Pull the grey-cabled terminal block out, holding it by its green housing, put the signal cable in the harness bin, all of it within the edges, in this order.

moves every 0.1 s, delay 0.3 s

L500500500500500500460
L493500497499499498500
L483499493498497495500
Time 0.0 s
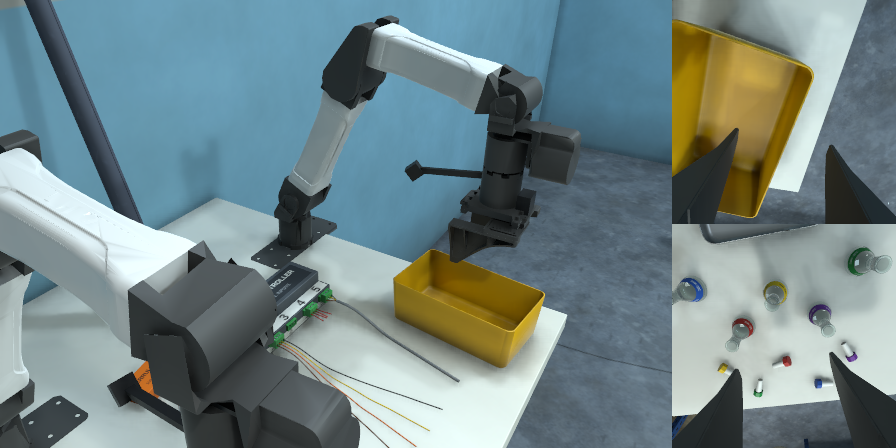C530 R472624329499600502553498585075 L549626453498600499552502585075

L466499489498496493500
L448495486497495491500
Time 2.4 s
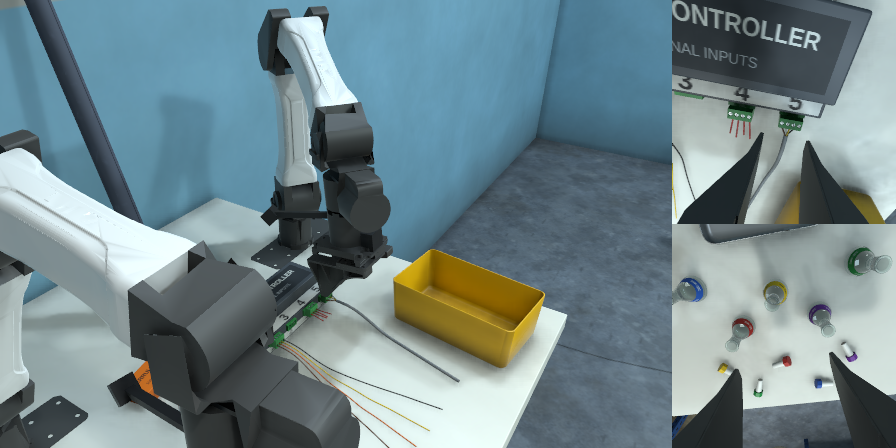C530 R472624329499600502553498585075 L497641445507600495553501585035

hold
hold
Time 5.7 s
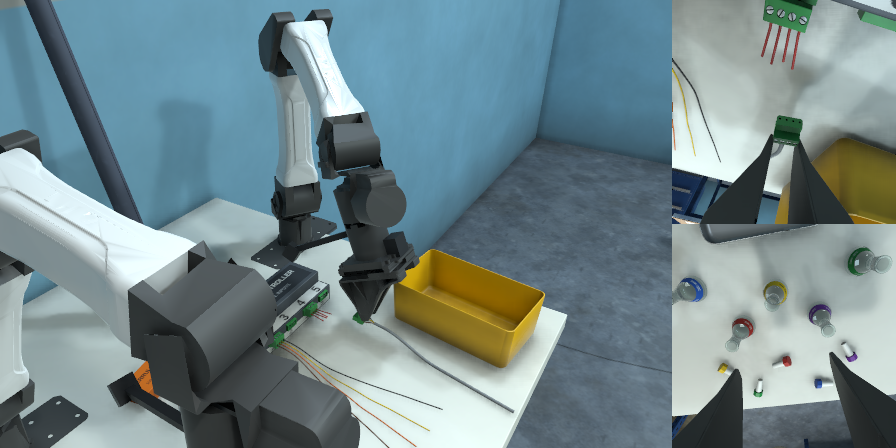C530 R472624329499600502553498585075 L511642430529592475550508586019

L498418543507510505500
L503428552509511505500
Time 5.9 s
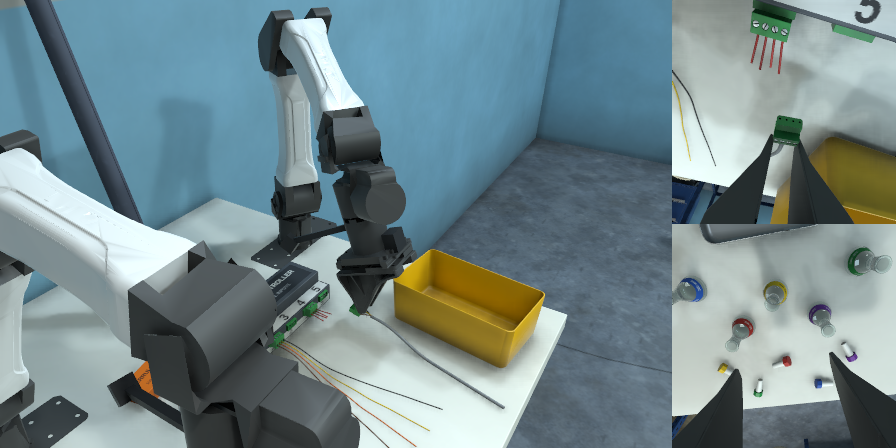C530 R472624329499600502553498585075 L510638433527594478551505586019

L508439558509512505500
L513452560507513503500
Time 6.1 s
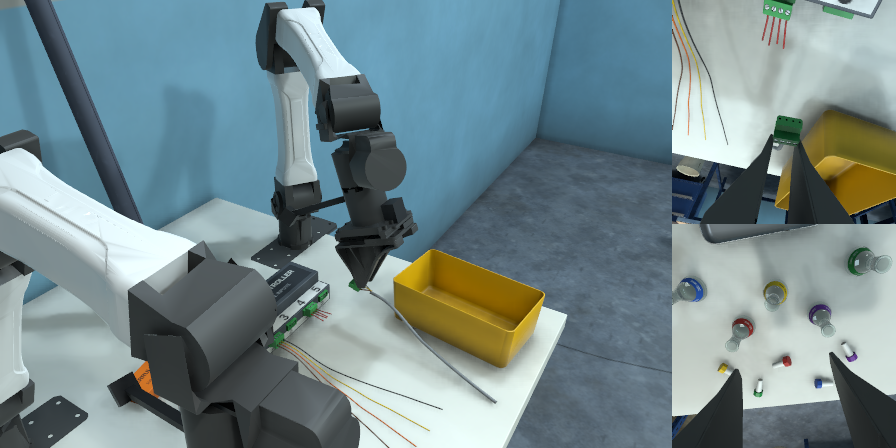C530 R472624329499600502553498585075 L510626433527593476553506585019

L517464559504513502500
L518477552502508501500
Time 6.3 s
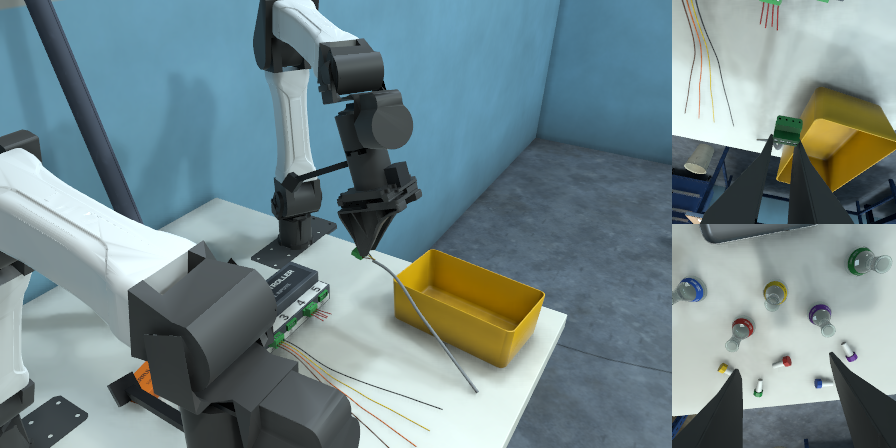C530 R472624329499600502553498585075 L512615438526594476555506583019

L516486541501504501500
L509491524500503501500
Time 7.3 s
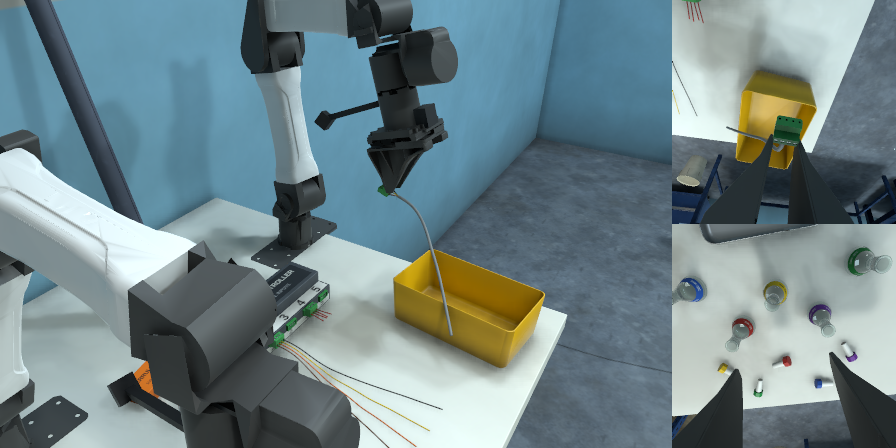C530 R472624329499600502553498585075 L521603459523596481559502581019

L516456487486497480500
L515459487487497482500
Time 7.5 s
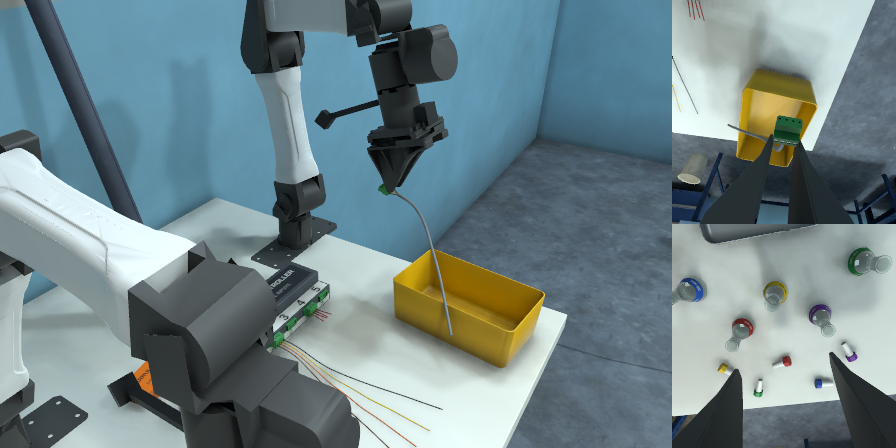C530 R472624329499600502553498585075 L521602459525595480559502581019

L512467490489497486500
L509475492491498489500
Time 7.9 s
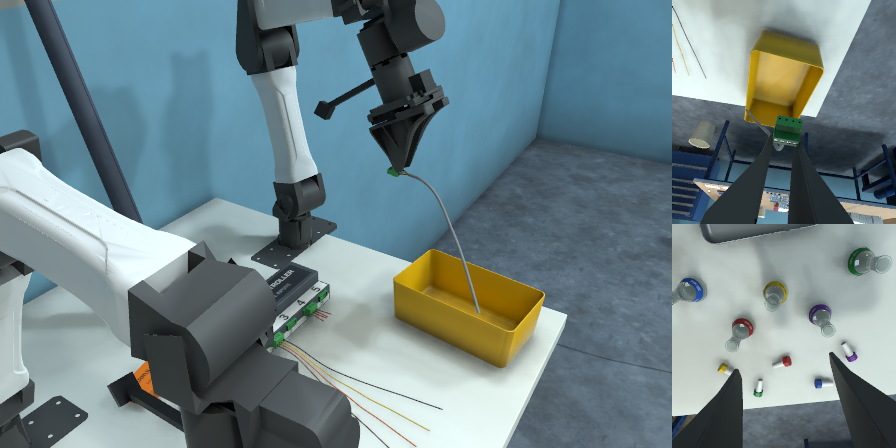C530 R472624329499600502553498585075 L524592456538588471558501581019

L504486496
hold
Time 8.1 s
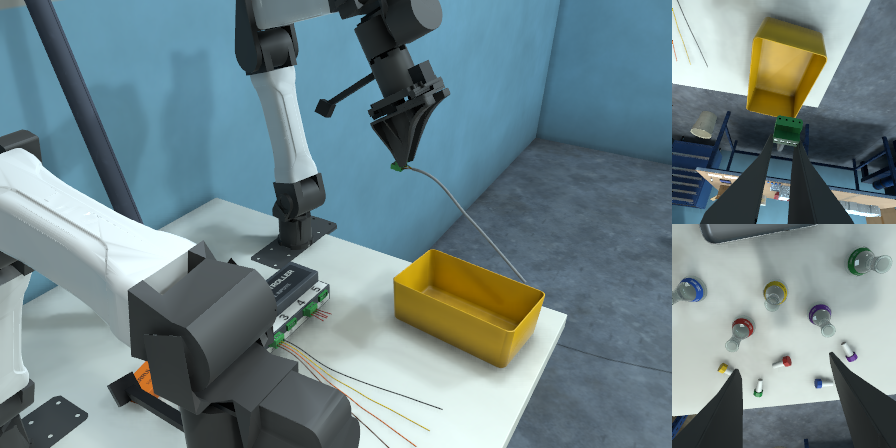C530 R472624329499600502553498585075 L525590455541586469558502581019

hold
hold
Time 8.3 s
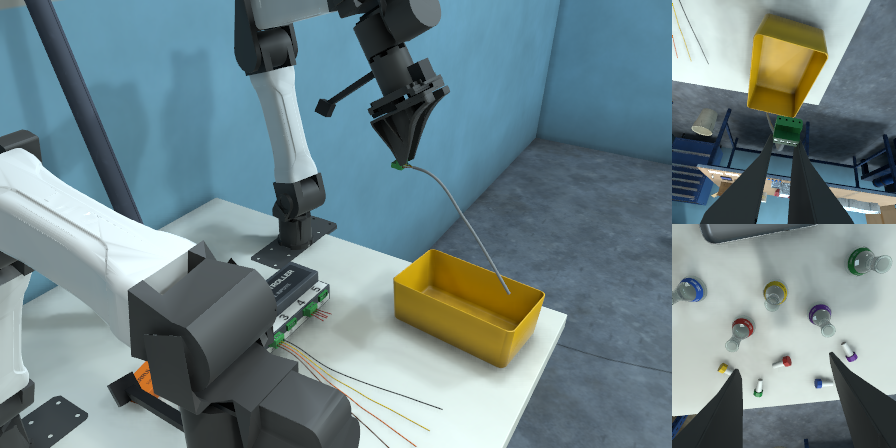C530 R472624329499600502553498585075 L525590455542585468558502581019

hold
hold
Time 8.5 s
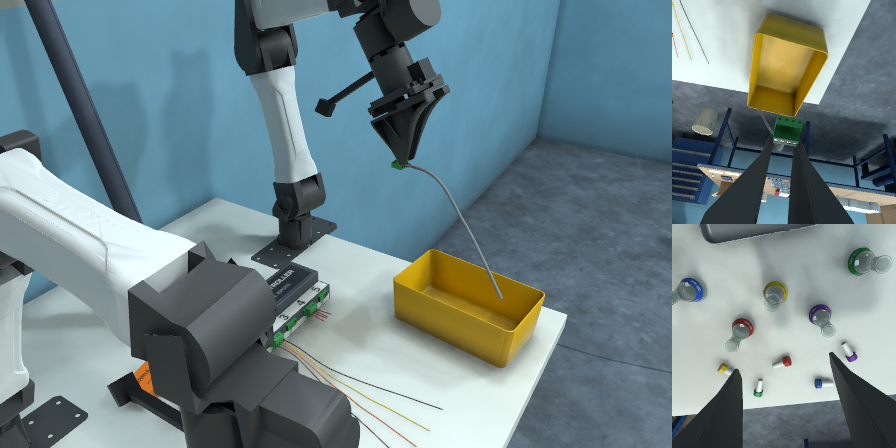C530 R472624329499600502553498585075 L525590455542585468558502581019

hold
hold
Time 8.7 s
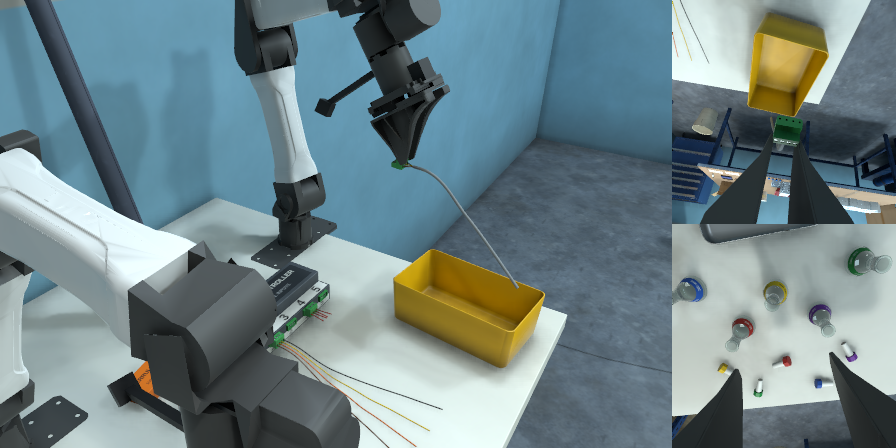C530 R472624329499600502553498585075 L525590455542585468558502581019

hold
hold
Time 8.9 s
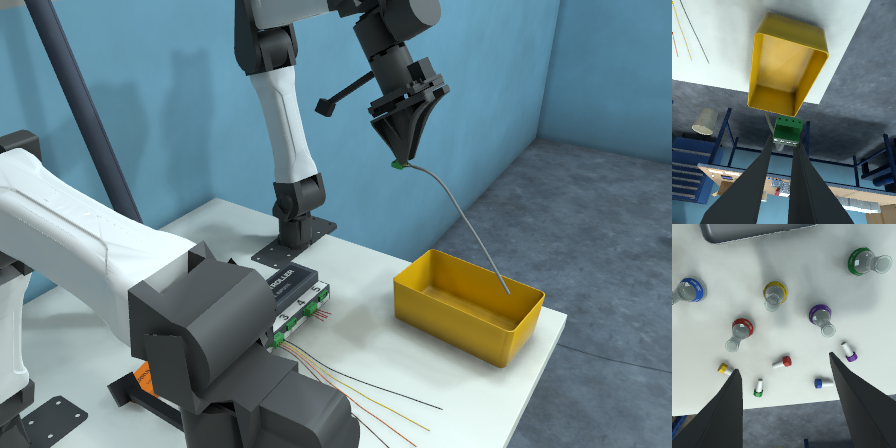C530 R472624329499600502553498585075 L525589455542585468558502581019

hold
hold
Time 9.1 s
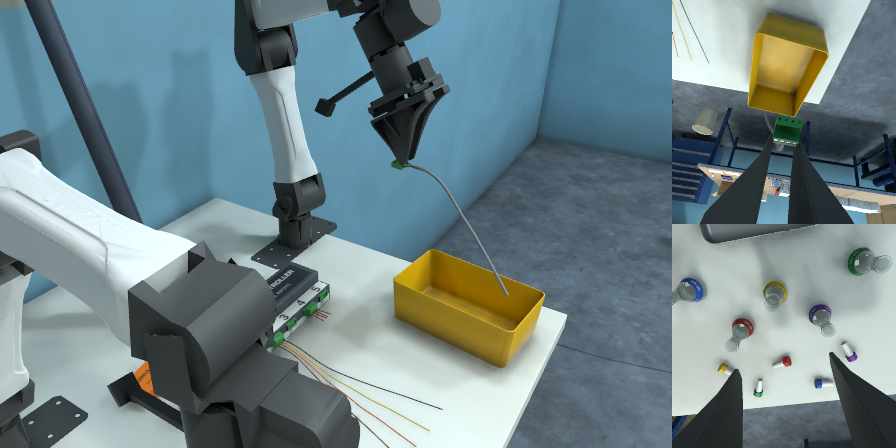C530 R472624329499600502553498585075 L525589455542585468558502581019

hold
hold
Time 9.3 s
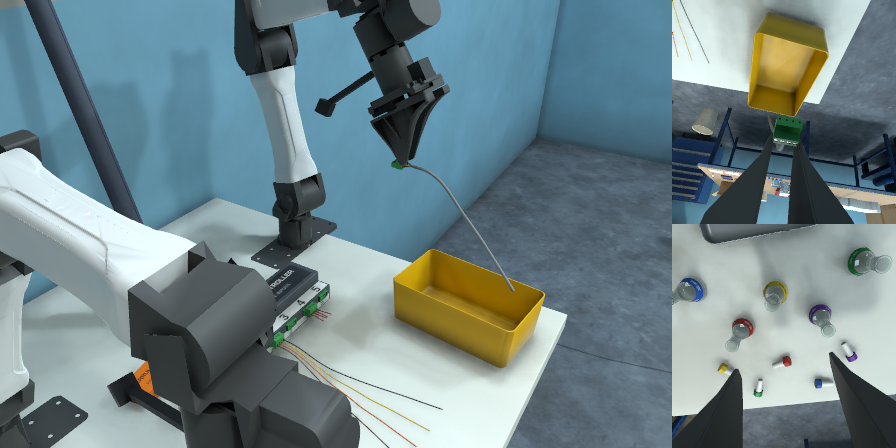C530 R472624329499600502553498585075 L525589455542585468558502581019

hold
hold
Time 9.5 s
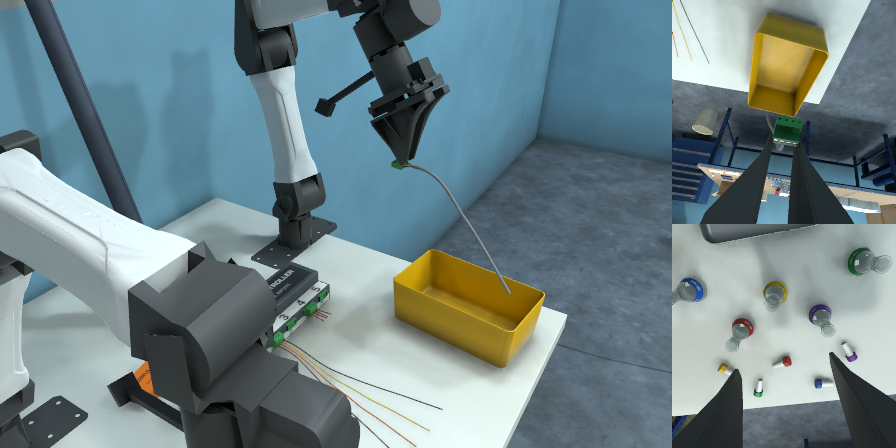C530 R472624329499600502553498585075 L525589455542585468558502581019

hold
hold
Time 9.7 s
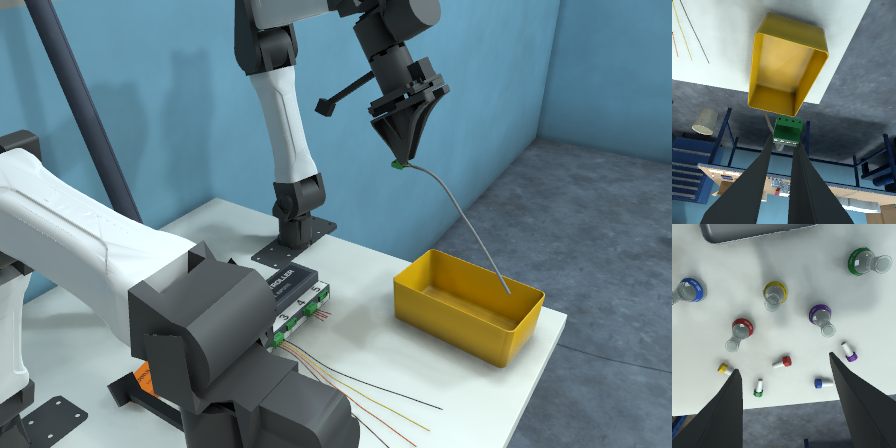C530 R472624329499600502553498585075 L525589455542585468558502581019

hold
hold
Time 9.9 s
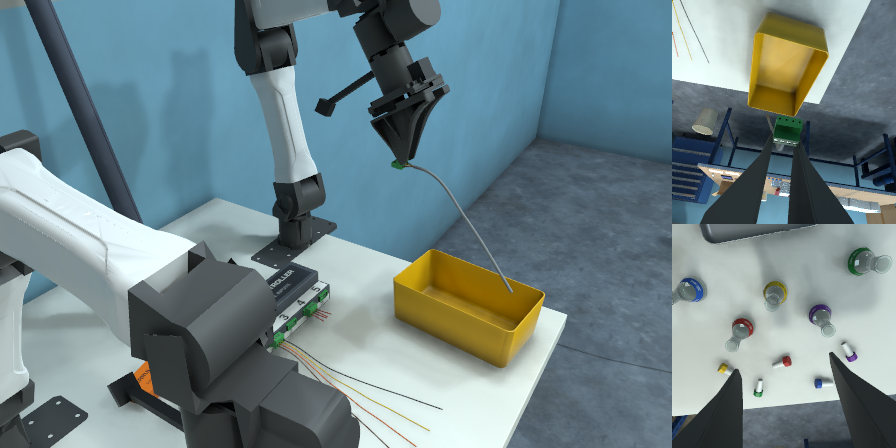C530 R472624329499600502553498585075 L525589455542585468558502581019

L507503493495498493500
L511519490494498492500
L512538490493498491500
L512555491
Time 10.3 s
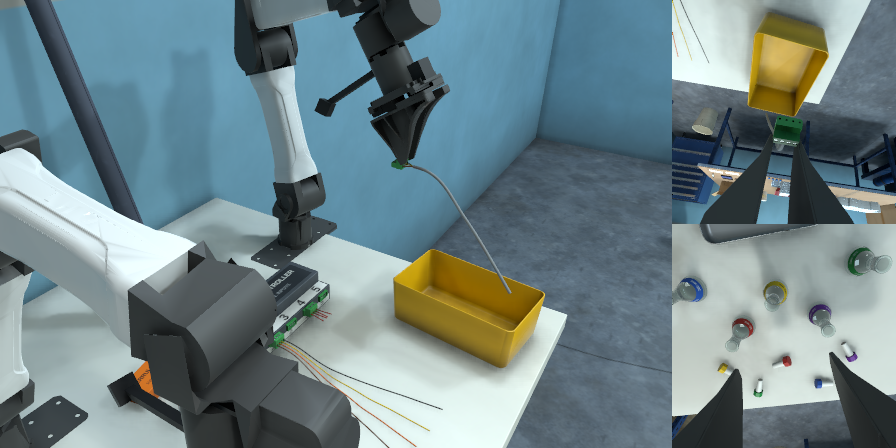C530 R472624329499600502553498585075 L525589455542585468558502581019

L516564487496496495500
L523564481497493497500
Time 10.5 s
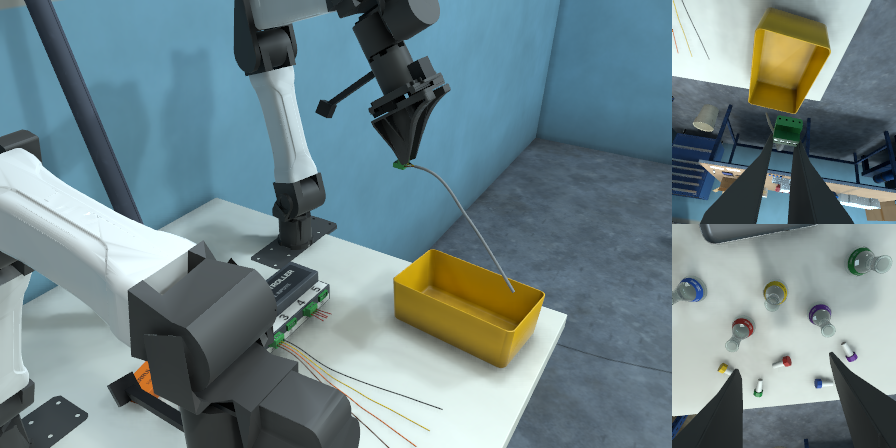C530 R472624329499600502553498585075 L526590454544583467558502581019

L533553473497490497500
L542540467497487497500
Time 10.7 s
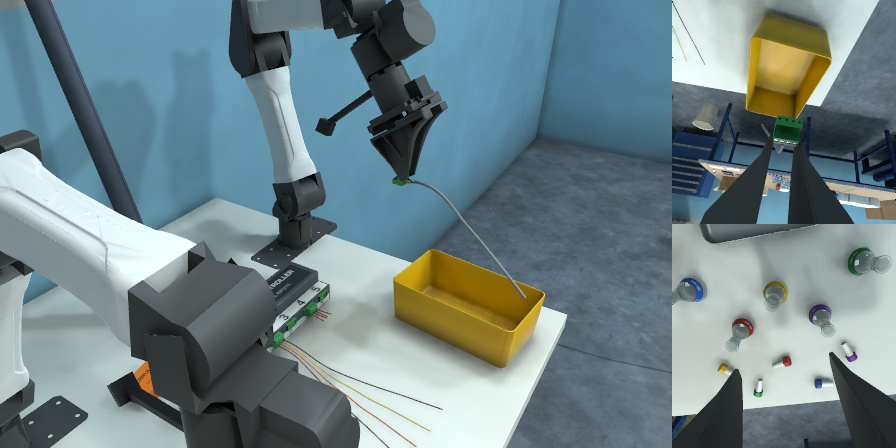C530 R472624329499600502553498585075 L526599455544583467558502582019

L546536464497485498500
L544537467498484500500
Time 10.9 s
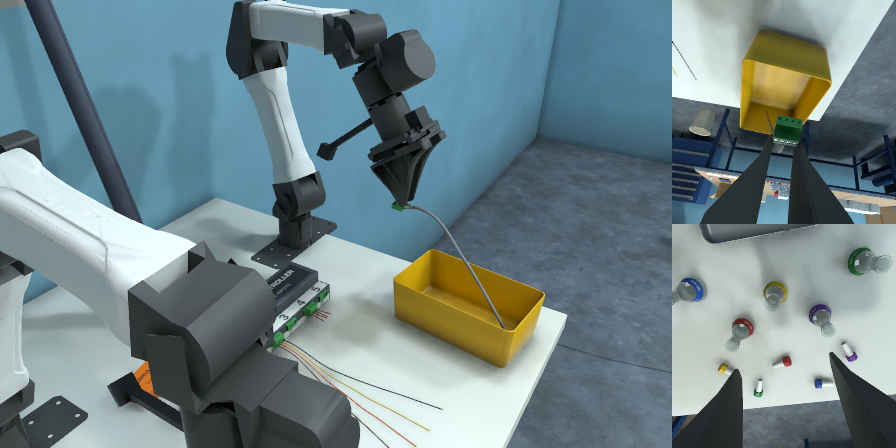C530 R472624329499600502553498585075 L526609454544584468557501582019

L536540475500484503500
L528543483502485506500
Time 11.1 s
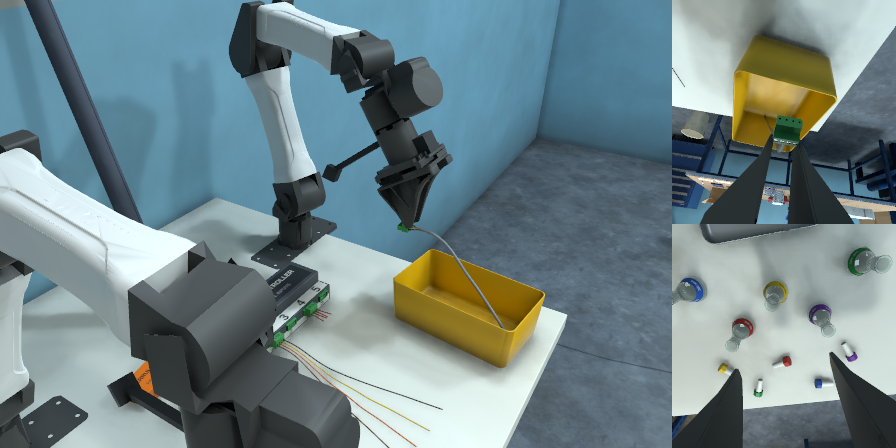C530 R472624329499600502553498585075 L530616451544585471554501584019

L519547490503486508500
L512549495503487510500
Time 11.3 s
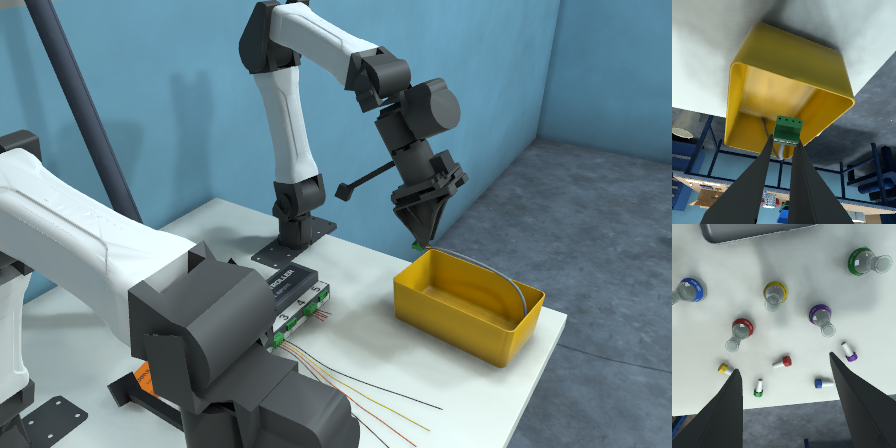C530 R472624329499600502553498585075 L535622447545585474549501587019

L509545495501490508500
L506540495500493506500
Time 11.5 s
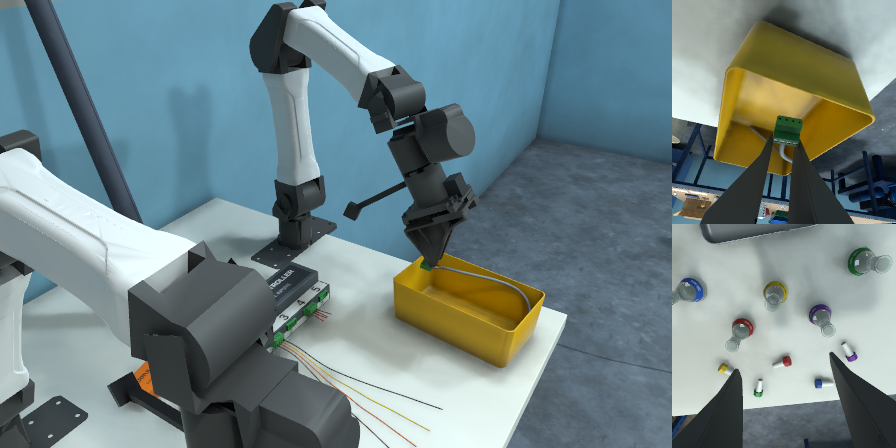C530 R472624329499600502553498585075 L538627445543587477546501589019

L502534497499496505500
L498529500500498505500
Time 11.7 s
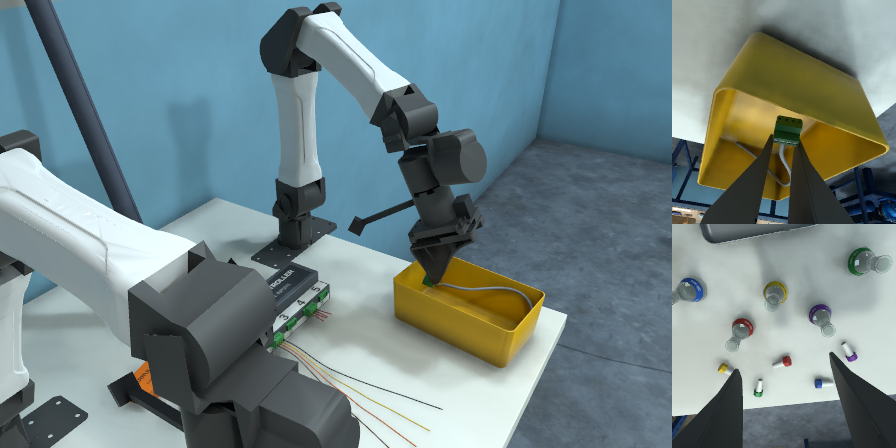C530 R472624329499600502553498585075 L539636444538591483540500592019

L497521501
hold
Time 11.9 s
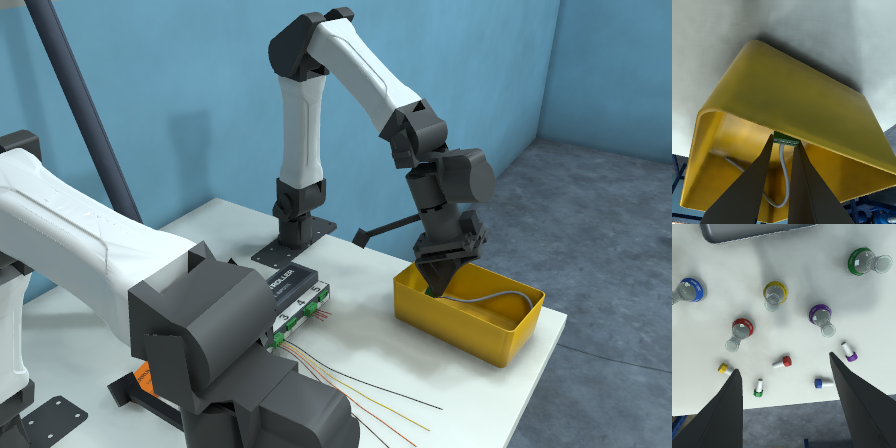C530 R472624329499600502553498585075 L540642444535592486537500593019

hold
hold
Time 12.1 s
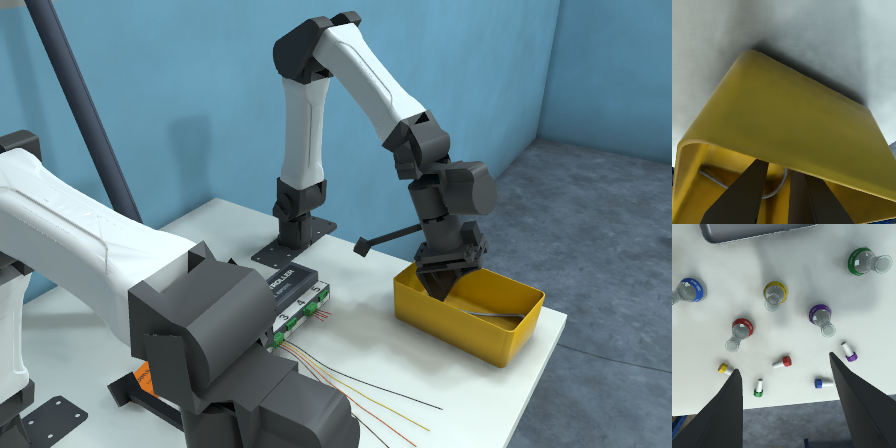C530 R472624329499600502553498585075 L540645444534593487536500593019

hold
hold
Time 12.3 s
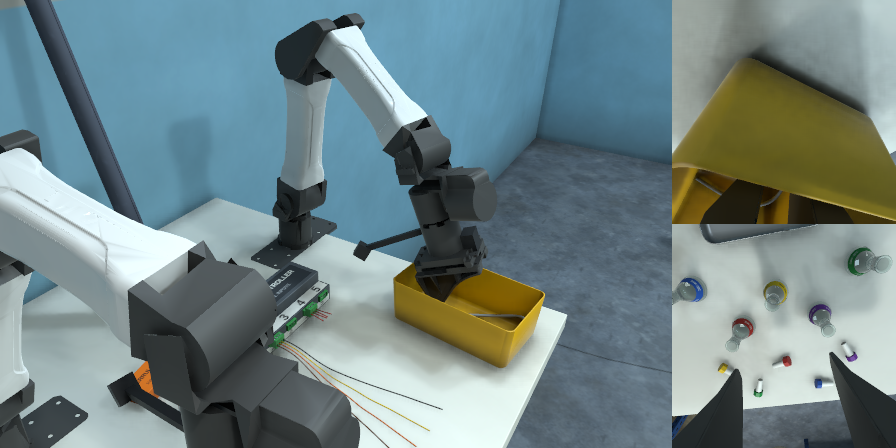C530 R472624329499600502553498585075 L540647444533593487536500593019

L499508500499498502512
hold
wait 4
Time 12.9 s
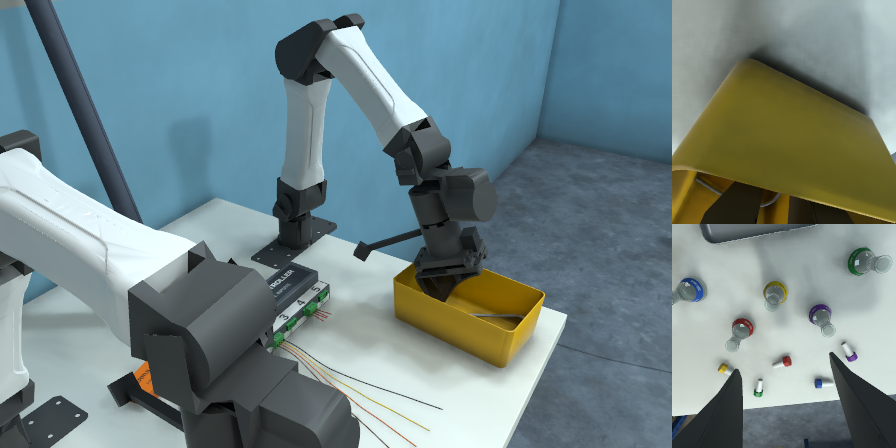C530 R472624329499600502553498585075 L540647444533593487536501593019

hold
L496495503500498503500
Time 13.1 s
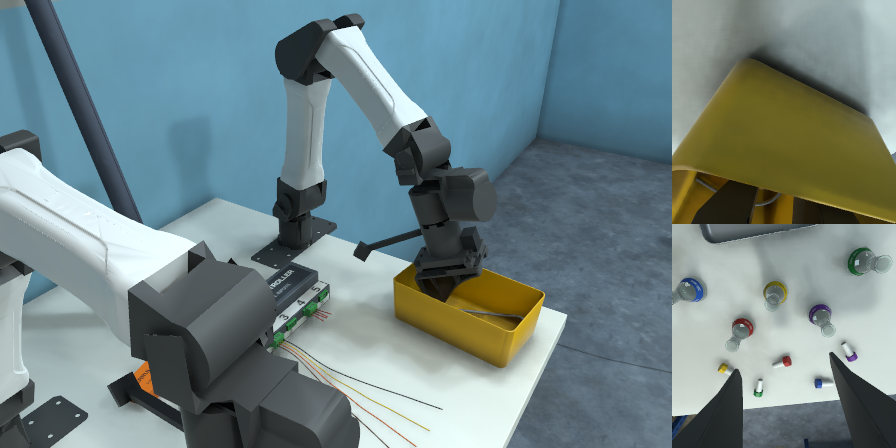C530 R472624329499600502553498585075 L540647444533593487536501593031

L492476507501498504500
L490454509502498505500
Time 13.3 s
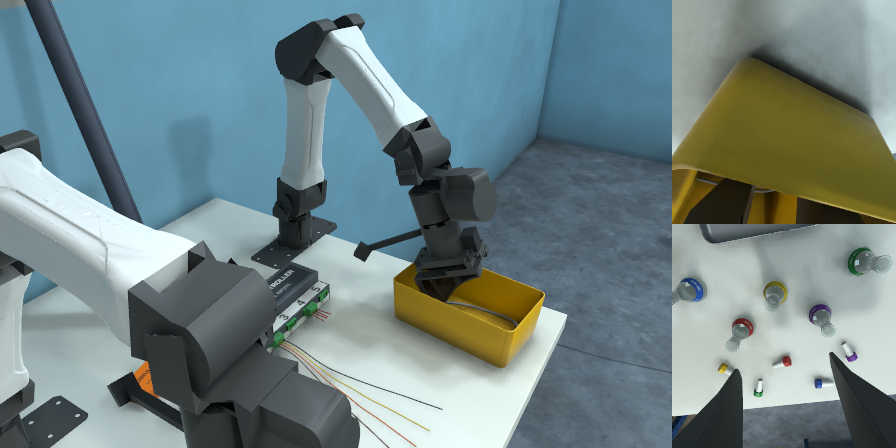C530 R472624329499600502553498585075 L540647444533593486536501593031

L489431510502498505500
L492413507
L492408507
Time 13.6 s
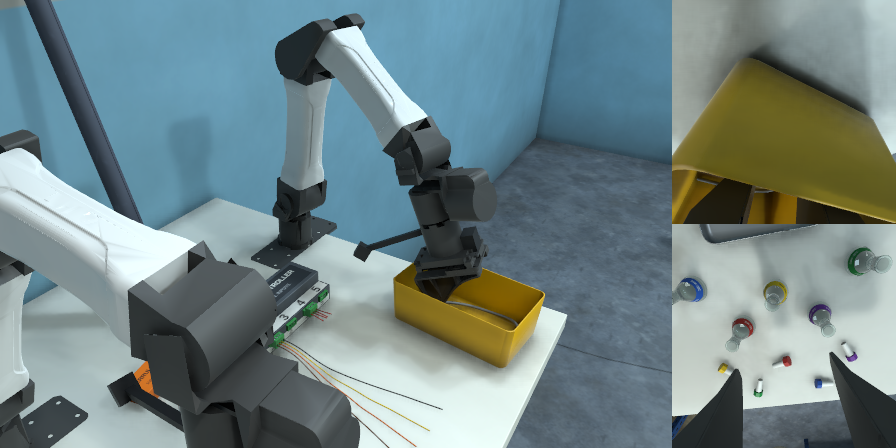C530 R472624329499600502553498585075 L540647444533593486536501593031

L492422506500498503500
L497444502500498503500
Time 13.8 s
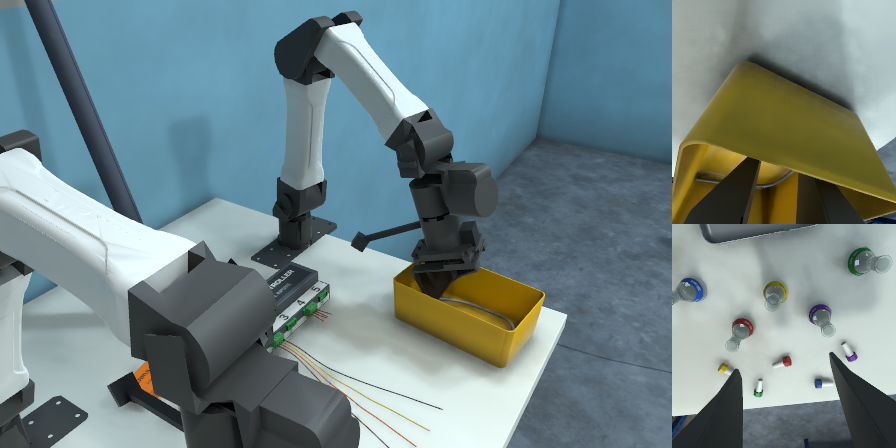C530 R472624329499600502553498585075 L538644445530595489536499593031

L499467500
L499485500501499504500
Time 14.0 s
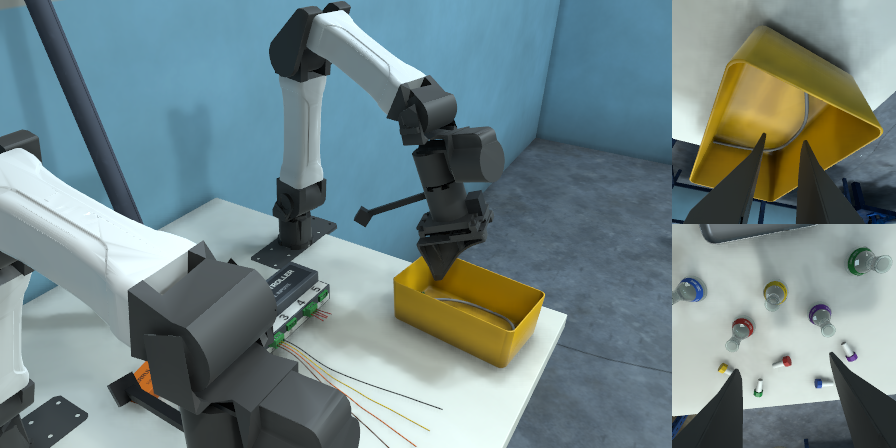C530 R472624329499600502553498585075 L540628444533594487536501593031

hold
hold
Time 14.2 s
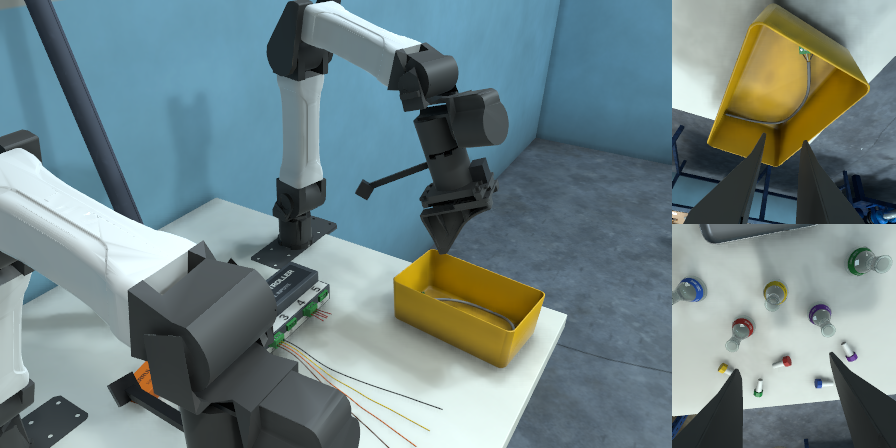C530 R472624329499600502553498585075 L541617443534593485536501593031

hold
hold
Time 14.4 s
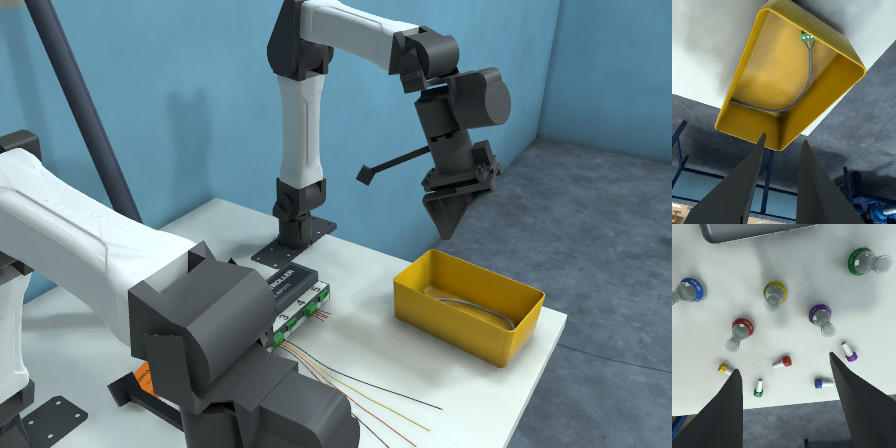C530 R472624329499600502553498585075 L541613443535593485536502593031

hold
hold
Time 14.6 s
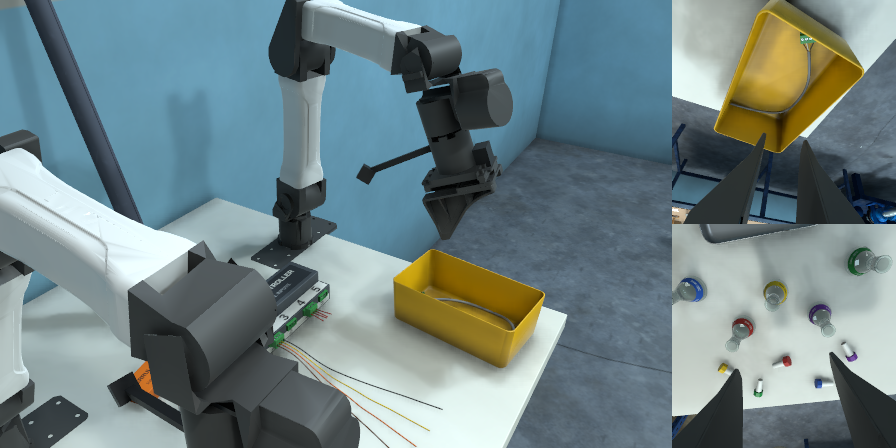C530 R472624329499600502553498585075 L541613443533593486536501593031

hold
hold
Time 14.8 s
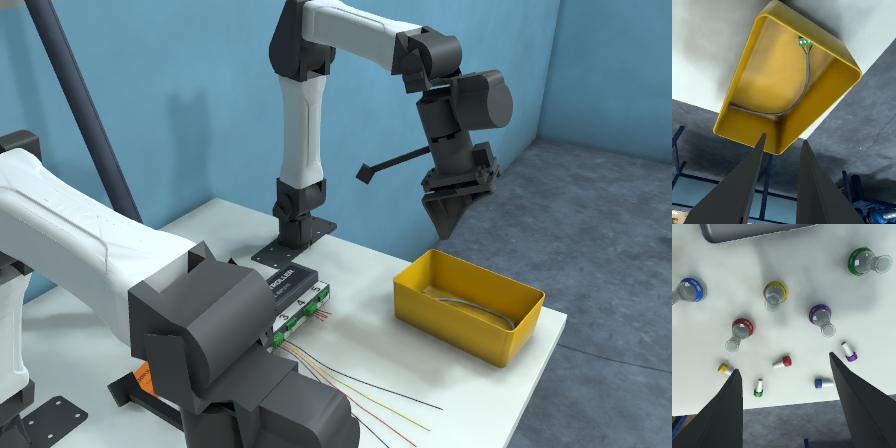C530 R472624329499600502553498585075 L540613444533594486536501593031

hold
hold
